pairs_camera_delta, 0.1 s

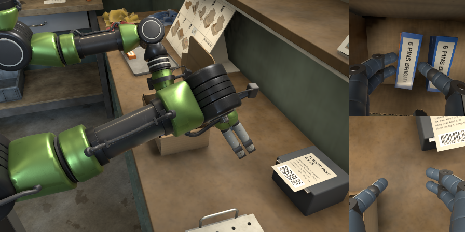R 140 49 656, 46 57 68, 29 63 -72, 60, tips 0 -39 145, 12 37 146, -12 38 146. L -16 -9 873, 13 75 65, 26 61 -75, 33, tips 0 26 145, 12 -23 147, -12 -24 147. Base. Camera 554, 0 -80 -60

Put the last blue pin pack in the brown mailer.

R: position x=+0 y=+0 z=+0 grip=+1 thumb thumb_x=+0 thumb_y=+0 thumb_z=+0 index index_x=+0 index_y=+0 index_z=+0 middle middle_x=+0 middle_y=+1 middle_z=+0 | L: position x=-7 y=-39 z=-26 rotation rx=+0.0 ry=-0.8 rz=-0.5 grip=+2 thumb thumb_x=+0 thumb_y=+0 thumb_z=+0 index index_x=+0 index_y=-3 index_z=-1 middle middle_x=+0 middle_y=+1 middle_z=+0 | base forward=+0 left=+0 turn_left=+0.0
